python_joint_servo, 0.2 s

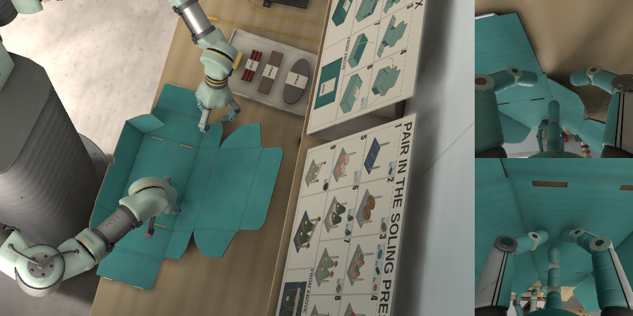R joints 80 18 -99 83 -110 73 67, 522 7 21, -2 29 -96, -91 38 14, 22, tips 0 -19 146, 17 11 147, -16 10 147. L joints 93 42 -121 78 -78 59 32, 562 254 28, 4 -33 -94, 91 40 -11, 49, tips 0 33 133, 28 -16 133, -28 -16 133. Torso joints 339. Base. Camera 804 -390 1593, -8 34 -94, 94 33 4
right.servo_j([1.391, 0.310, -1.722, 1.448, -1.926, 1.276, 1.177])
right.gripper.move(0.022)
right.move_thumb(0.000, -0.019, 0.146)
right.move_index(0.017, 0.011, 0.147)
right.move_middle(-0.016, 0.010, 0.147)
left.servo_j([1.618, 0.735, -2.115, 1.370, -1.364, 1.031, 0.553])
left.gripper.move(0.049)
left.move_thumb(0.000, 0.033, 0.133)
left.move_index(0.028, -0.016, 0.133)
left.move_middle(-0.028, -0.016, 0.133)
torso.move(0.339)
base.move(0.000, 0.000, 0.000)

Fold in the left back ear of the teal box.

right.servo_j([1.370, 0.307, -1.726, 1.440, -1.925, 1.265, 1.171])
right.gripper.move(0.039)
right.move_thumb(0.000, -0.025, 0.149)
right.move_index(0.033, 0.019, 0.152)
right.move_middle(-0.017, 0.010, 0.147)
left.servo_j([1.674, 0.692, -2.152, 1.476, -1.392, 0.968, 0.839])
left.move_thumb(0.000, 0.033, 0.134)
